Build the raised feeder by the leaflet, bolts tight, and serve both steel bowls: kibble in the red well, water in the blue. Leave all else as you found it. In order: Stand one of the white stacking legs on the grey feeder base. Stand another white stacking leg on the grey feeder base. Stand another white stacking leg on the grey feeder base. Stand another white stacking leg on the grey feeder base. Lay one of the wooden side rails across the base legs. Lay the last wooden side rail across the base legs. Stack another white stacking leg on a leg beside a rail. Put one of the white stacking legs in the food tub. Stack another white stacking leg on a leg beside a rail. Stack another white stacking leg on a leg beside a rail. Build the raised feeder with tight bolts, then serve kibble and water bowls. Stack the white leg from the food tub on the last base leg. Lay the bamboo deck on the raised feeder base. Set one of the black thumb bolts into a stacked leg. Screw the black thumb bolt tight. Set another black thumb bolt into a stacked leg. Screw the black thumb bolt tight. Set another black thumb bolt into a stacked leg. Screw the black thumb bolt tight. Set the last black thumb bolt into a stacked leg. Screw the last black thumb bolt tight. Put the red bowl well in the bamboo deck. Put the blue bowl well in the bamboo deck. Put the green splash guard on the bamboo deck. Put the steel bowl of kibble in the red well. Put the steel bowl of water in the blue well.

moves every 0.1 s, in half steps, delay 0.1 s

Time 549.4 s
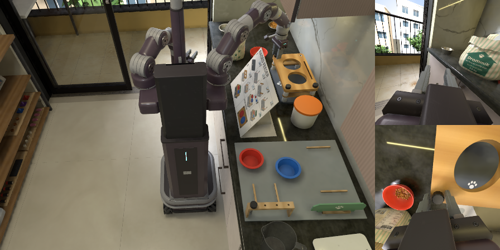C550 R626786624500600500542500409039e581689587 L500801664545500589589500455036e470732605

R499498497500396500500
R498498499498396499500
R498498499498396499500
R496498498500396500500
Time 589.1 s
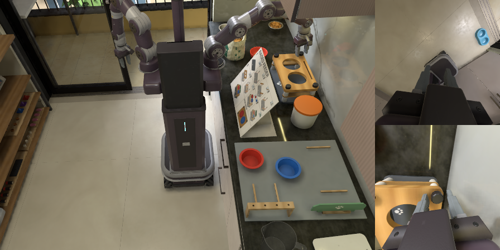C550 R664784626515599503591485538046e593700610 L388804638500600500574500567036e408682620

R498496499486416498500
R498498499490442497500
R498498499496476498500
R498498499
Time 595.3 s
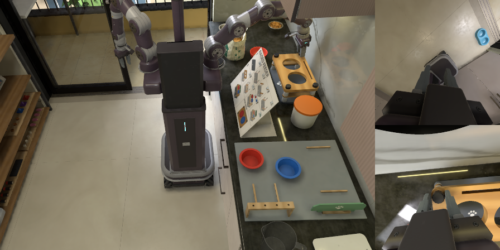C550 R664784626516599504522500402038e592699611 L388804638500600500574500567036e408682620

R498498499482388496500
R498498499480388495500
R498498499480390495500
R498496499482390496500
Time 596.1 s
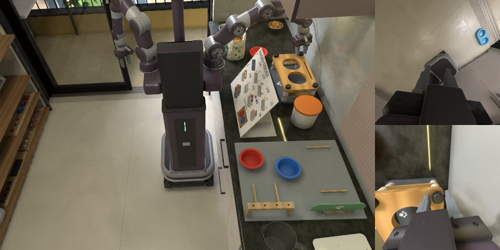C550 R664784626516599504594484531038e592699611 L389804638500600500574500567036e408682620

R498496499486414498500
R500498500492456498500
R498498499
hold
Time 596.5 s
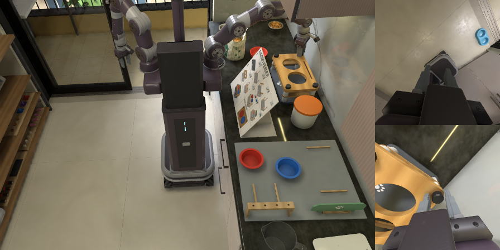C550 R664784626516599503560488579038e592700611 L389804638500600500574500567036e408682620

R498498499501502498488
hold
hold
hold
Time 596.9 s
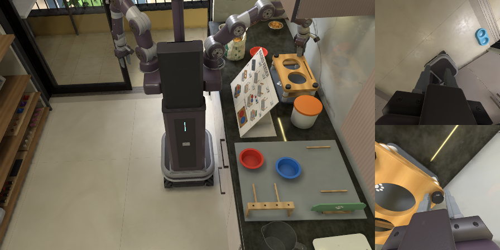C550 R664784626516599503560487579038e592700611 L388804638500600500574500567036e408682620

hold
hold
R497496501504524502500
R497496501512568503500
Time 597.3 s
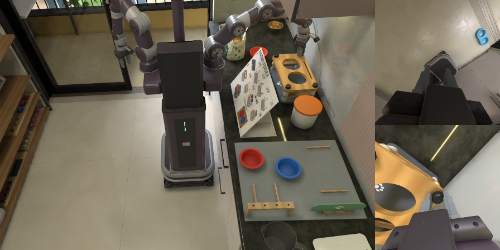C550 R664784626516599503561487578030e592700611 L388804638500600500574500567036e408682620

R497496501519598502500
R497496501520610501500
R498498499520612501500
R498498499519610502500
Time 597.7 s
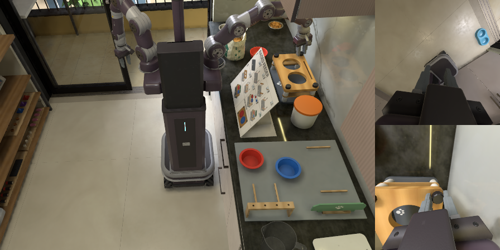C550 R664784626515599503597484518030e592700611 L389804638500600500574500567036e408682620

R496498500521610503500
R496498500521612503500e503492499 Le501500498
R496498500521612503500
R496498500520612505500
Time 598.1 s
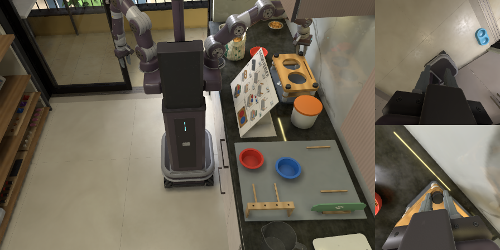C550 R664784626517599503579489439030e592699611 L389804638500600500574500567036e408682620

R496500500520610505500
R496500500520610505500
R495500502520612505500
R495500502522612504500
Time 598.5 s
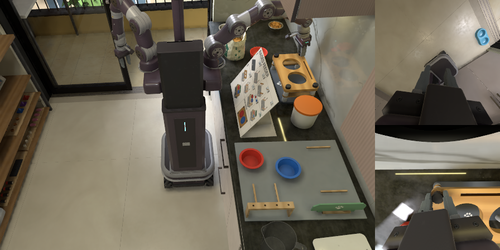C550 R664784626516599503510501401029e592699611 L389804638500600500574500567036e408682620

R495500502522612504500
R495500502522610504500
R496500503521610503500
R496500503521612501500
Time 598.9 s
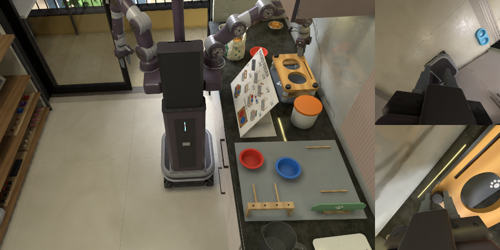C550 R664784626515599502434512426030e593699611 L389804638500600500574500567036e408682620

R496500503521612501500
R496500503521610501500
R496500503521610501500
R496500503521612501500
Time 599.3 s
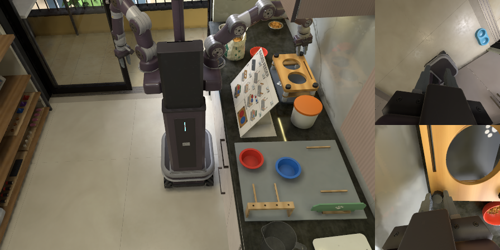C550 R664784626516599503401516499030e593699611 L388804638500600500574500567036e408682620

R496500503516588503500
R496500503508544502500
hold
hold
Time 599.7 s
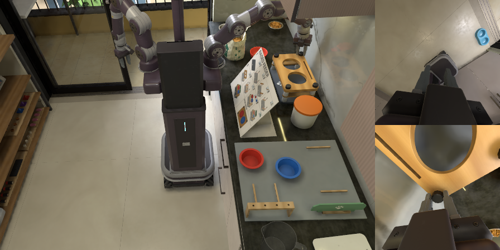C550 R664784626516599503413513548030e592699611 L389804638500600500574500567036e408682620

hold
R497498501500500500500
hold
hold
hold
R498498499500500500500
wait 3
R497498501500500500510
R497498501500500500508
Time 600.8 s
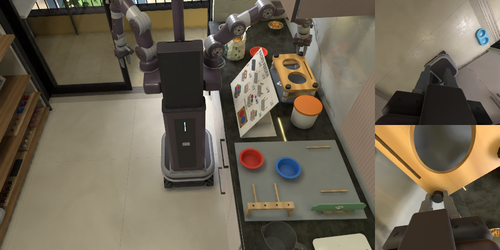C550 R664784626516599503414513549030e592699611 L388804638500600500574500567036e408682620

hold
hold
R498498499498488499500
R498498499492448498500
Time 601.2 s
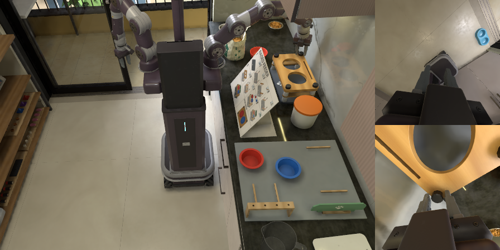C550 R664784626516599503414513549038e592699611 L388804638500600500574500567036e408682620

R497498501486410498500
R497498501481392498500
R497498501481388498500
R498498499482388496500
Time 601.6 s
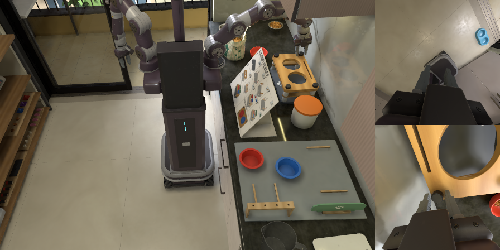C550 R664784626516599503401516495038e592699611 L388804638500600500574500567036e408682620

R498498499482390496500
R498498499481388498500
R498498499481388498500
R498498499482390496500
